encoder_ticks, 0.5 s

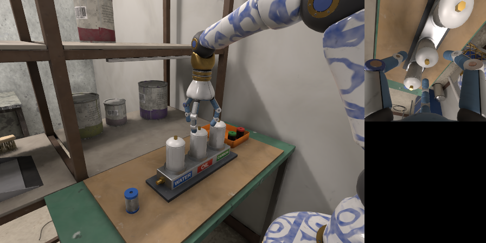R joints -19 24 -32 89 14 70 171, 533 -37 200, 1 0 -100, -99 10 0, 84, tips 0 -49 146, 44 25 146, -43 25 146. Torso joints 472. Base. Camera 151 445 460, 64 -67 -38, -72 -70 3
1829,2324,1682,3061,2204,2848,3991,84,0,-49,146,44,25,146,-43,25,146,472,0,0,2048

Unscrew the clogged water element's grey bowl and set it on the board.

1713,2323,1680,3033,2200,2880,4014,84,0,-49,146,44,25,147,-43,26,146,472,0,0,2048
